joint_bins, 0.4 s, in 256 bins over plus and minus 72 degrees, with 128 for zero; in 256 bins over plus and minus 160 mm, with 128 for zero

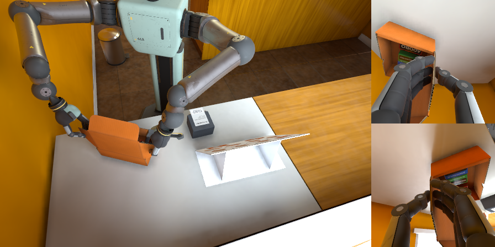R joints 112 40 -117 90 -52 23 -14, 636 -166 951, 15 38 -91, -94 34 -1, 0, tips 0 -9 144, 23 4 146, 0 5 146, -23 6 146. L joints 111 36 -117 86 -52 25 -14, 644 141 952, 13 -39 -91, 95 31 1, 0, tips 0 7 144, 23 -6 146, 0 -7 146, -23 -8 146. Torso joints 676. Base. Camera 1002 335 1713, -56 -9 -82, -20 98 4

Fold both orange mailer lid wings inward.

128 134 133 152 126 96 176 1 128 128 128 128 128 128 128 128 128 128 127 127 126 136 136 153 126 95 175 0 128 128 128 128 128 128 128 128 128 128 128 128 128 128 128 128
